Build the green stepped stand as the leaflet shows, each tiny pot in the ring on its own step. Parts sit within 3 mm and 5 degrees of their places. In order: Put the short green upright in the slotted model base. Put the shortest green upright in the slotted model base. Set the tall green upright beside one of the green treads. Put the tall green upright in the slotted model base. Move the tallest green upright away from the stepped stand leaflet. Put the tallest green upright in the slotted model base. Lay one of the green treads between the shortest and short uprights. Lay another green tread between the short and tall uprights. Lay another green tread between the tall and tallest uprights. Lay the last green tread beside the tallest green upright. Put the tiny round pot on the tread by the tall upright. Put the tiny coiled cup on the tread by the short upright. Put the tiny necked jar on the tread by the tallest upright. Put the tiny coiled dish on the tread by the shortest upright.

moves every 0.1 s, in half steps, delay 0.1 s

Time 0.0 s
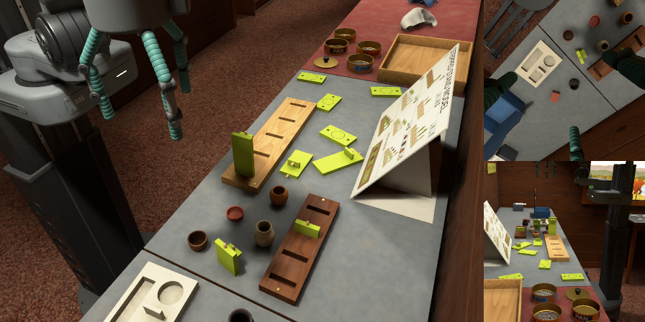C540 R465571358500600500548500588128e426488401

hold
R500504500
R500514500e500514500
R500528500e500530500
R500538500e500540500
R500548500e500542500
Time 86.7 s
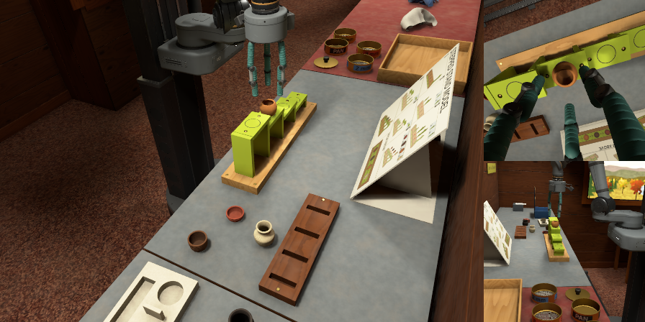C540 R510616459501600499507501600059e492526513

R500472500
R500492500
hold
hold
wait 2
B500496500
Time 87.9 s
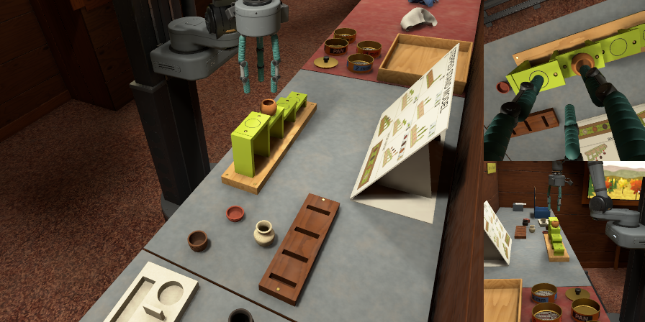C540 R504611448500600500507500600062e486526506

B501439499
B501439500
B500442500
B500447500
B500456499
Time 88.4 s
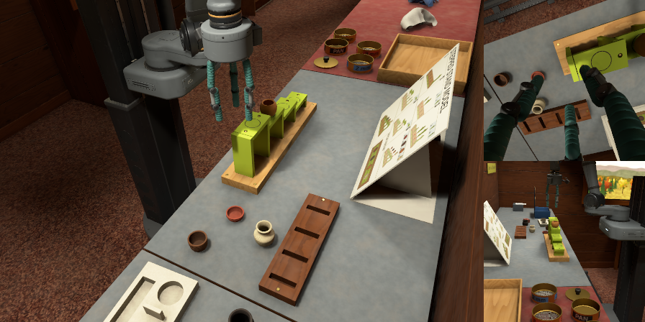C540 R488611419501600500507500600062e471526477

B500468499
B501481500
hold
hold
hold
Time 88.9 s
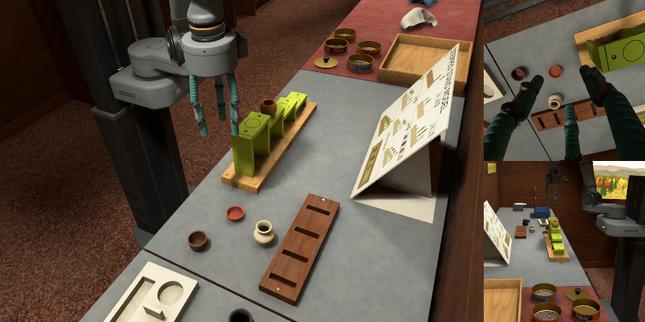C540 R482611408501600500507500600062e463526463

hold
hold
hold
hold
R491490482500498500500
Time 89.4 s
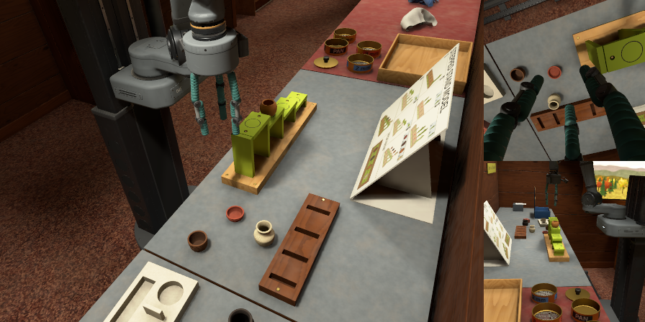C540 R482611409501600500507500600062e464526464

R480490459500494500500
R468522434500488500500
R460560419500482500500
R459580412500478500500
R458586414500476500500
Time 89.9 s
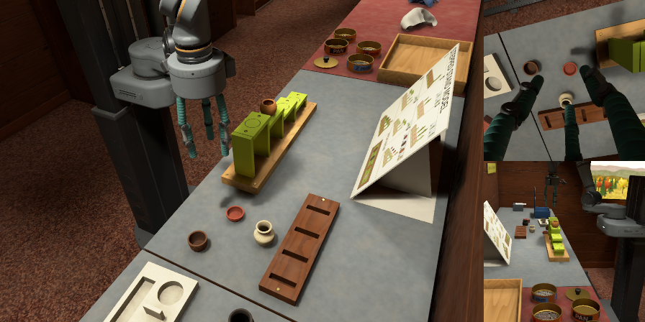C540 R475617394500600501496499600062e462529452

R460592421498478499500
R465598429499478497500
R472604442496478499500
R479606457496480499500
R490590475496488499500
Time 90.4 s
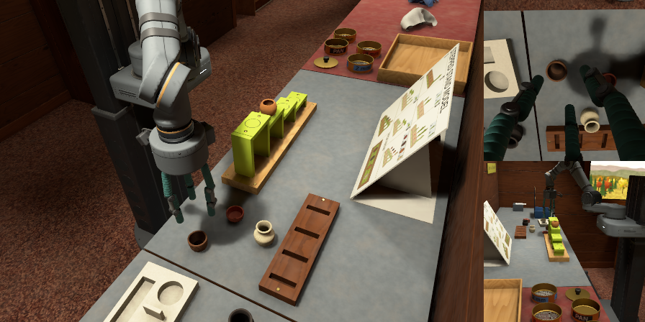C540 R466644375500600501475499597062e458541427

R495566490
R499534497
hold
hold
hold
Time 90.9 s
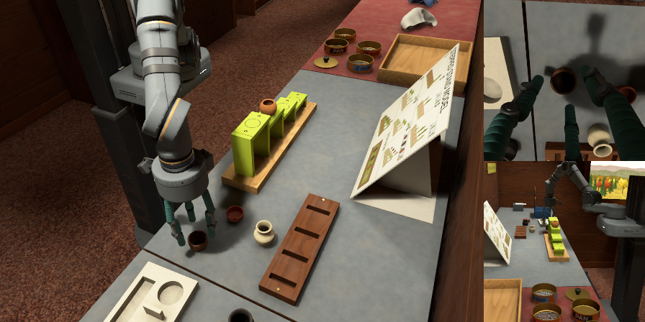C540 R465656373501600500472500596062e458548420

hold
R502500501
R503500503
hold
hold
hold
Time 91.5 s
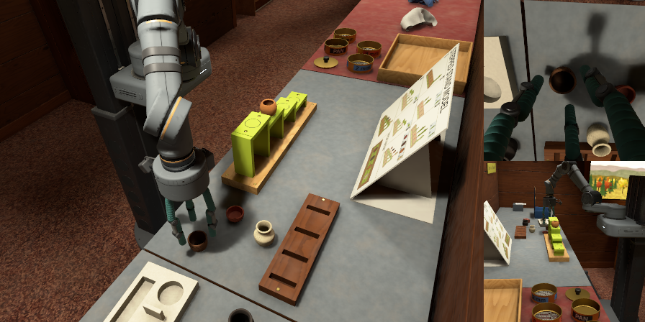C540 R465656373501600500472500596062e458548421

R501520498502498501500
R501538498502500501494
R501542498
R501534498499500502480
R502520501
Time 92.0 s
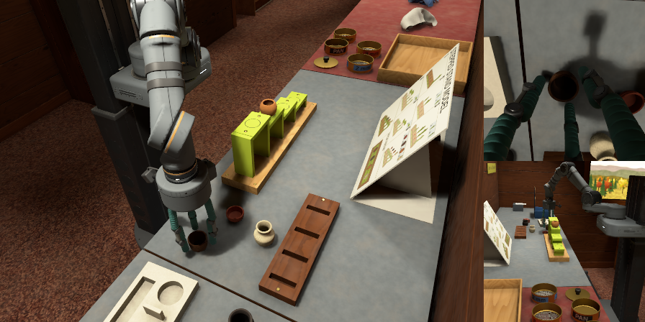C540 R465663373500600501472499596053e458551418

hold
hold
R500496500
R499474502500500500497
R502442505500498500500
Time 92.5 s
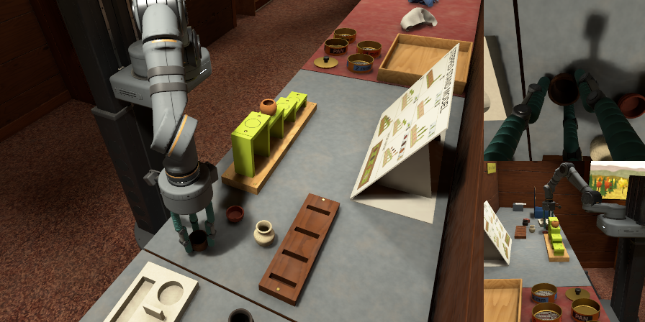C540 R465663373500600501472499596044e459553417

R509412518500494500500
R518398534500488500500
R529400552500480500500
R538410568502474501500
R543424583502472501500e522452588
